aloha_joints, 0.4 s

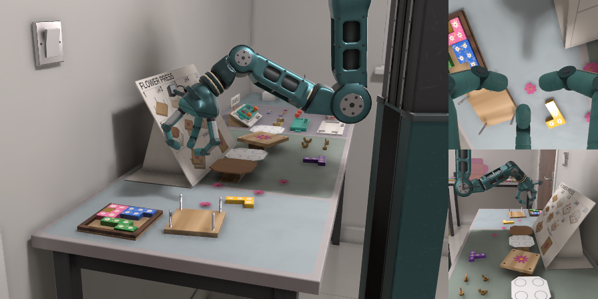R joints 5 -13 130 21 -66 151, 410 11 121, 26 1 -97, -89 -38 -24, 40, tips 0 -28 137, 24 14 137, -24 14 136. Torso joints 766. Base. Camera 351 1127 449, -2 -96 -28, -100 2 1
[0.089, -0.222, 2.262, 0.361, -1.157, 2.636, 0.27, 0.000, -0.028, 0.137, 0.024, 0.014, 0.137, -0.024, 0.014, 0.136, 0.766, 0.000, 0.000, 0.000]

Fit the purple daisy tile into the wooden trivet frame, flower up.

[0.349, -0.344, 2.424, 0.247, -1.339, 2.811, 0.27, 0.000, -0.028, 0.137, 0.024, 0.014, 0.136, -0.024, 0.014, 0.136, 0.766, 0.000, 0.000, -0.001]
